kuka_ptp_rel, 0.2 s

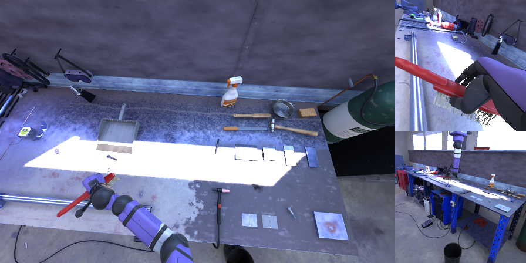R joints -61 5 92 -14 -47 36, 194 527 1013, -24 37 -90, 68 72 12, 30, tips 15 20 122, 22 65 123, 4 65 122, -12 64 119, -28 93 103. Torso joints 498. Base. Head 5 69. Camera 256 4 1755, 36 3 -93, 8 -100 0

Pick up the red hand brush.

PTP_REL {A1 -4.39, A2 -1.58, A3 2.26, A4 8.41, A5 -0.78, A6 -1.40}
GRIP(15.4)
